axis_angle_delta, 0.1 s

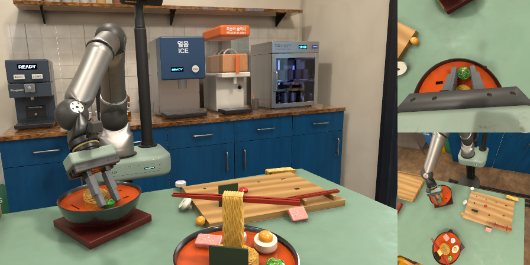R 681 -75 948, 50 28 -82, 48 -88 0, 26. Base. Camera 1393 -101 1224, -93 32 -19, 33 94 -3

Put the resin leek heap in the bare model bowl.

position: 0.0 0.0 -0.3; gripper: 0.0
